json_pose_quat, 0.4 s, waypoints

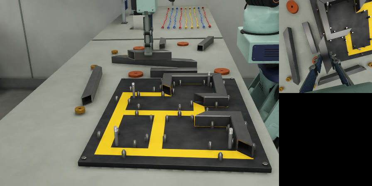R 439 216 975, 0 0 -100, 0 100 0, 29. Base. Camera 324 1313 1251, 13 -92 -37, -99 -12 -5
{"arm": {"position": [0.439, 0.216, 0.975], "rotation": [0.002, 0.002, 1.000, 0.002], "gripper": 0.029}, "base": [0.000, 0.000, 0.000]}

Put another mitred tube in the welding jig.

{"arm": {"position": [0.439, 0.215, 0.976], "gripper": 0.000}, "base": [0.000, 0.011, 0.000]}
